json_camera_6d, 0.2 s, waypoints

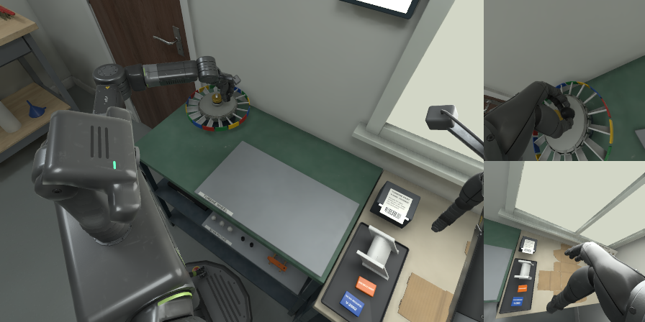R 351 73 440, 2 59 80, 87 -41 28, 96, tips 15 -12 123, 21 106 124, 4 106 125, -13 107 122, -28 104 102. L -62 -267 1155, 1 59 80, -39 74 -54, 19, tips 15 -30 124, 23 -65 125, 6 -64 125, -10 -42 56, -22 -42 51. Base. Camera 943, -1 -59 -80
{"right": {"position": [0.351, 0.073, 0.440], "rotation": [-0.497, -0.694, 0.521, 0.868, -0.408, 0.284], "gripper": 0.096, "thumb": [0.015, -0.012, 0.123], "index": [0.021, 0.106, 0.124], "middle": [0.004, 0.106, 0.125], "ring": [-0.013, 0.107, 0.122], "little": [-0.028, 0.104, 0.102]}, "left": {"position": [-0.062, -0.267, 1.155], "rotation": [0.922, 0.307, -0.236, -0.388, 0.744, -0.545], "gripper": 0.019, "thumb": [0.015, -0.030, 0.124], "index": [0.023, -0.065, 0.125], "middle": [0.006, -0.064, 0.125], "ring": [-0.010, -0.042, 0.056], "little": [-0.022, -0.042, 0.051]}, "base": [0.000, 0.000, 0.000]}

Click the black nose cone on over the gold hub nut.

{"right": {"position": [0.351, 0.073, 0.440], "rotation": [-0.497, -0.695, 0.520, 0.868, -0.406, 0.287], "gripper": 0.096, "thumb": [0.015, -0.012, 0.123], "index": [0.021, 0.106, 0.124], "middle": [0.004, 0.106, 0.125], "ring": [-0.013, 0.107, 0.122], "little": [-0.028, 0.104, 0.102]}, "left": {"position": [-0.097, -0.298, 1.179], "rotation": [0.919, 0.314, -0.240, -0.395, 0.743, -0.540], "gripper": 0.005, "thumb": [0.018, -0.057, 0.112], "index": [0.021, -0.049, 0.120], "middle": [0.005, -0.051, 0.119], "ring": [-0.010, -0.042, 0.056], "little": [-0.021, -0.042, 0.051]}, "base": [0.000, 0.000, 0.000]}
